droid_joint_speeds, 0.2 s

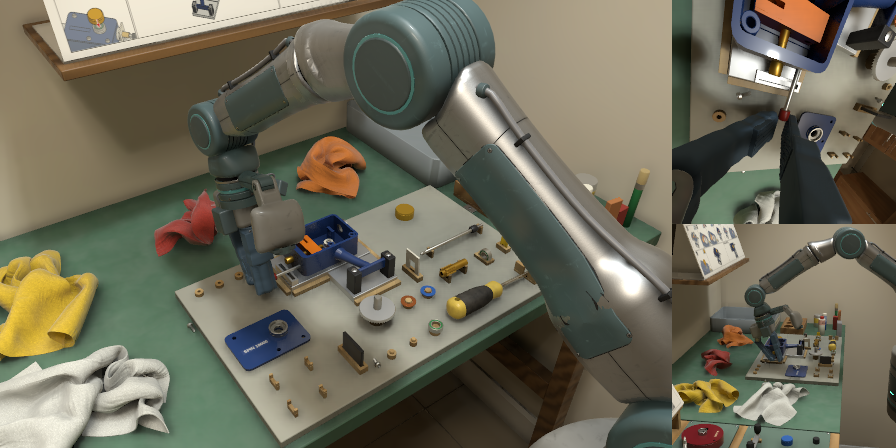R joints -4 49 77 4 74 -81, 607 53 50, -34 5 -94, -93 11 34, 10. Torso joints 113. Base. Camera 13 436 695, 59 -53 -60, -66 -75 0

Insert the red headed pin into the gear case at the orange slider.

[0.01, -0.01, 0.01, -0.01, 0.00, -0.01, 0.90, 0.000, 0.000, 0.000, 0.00]
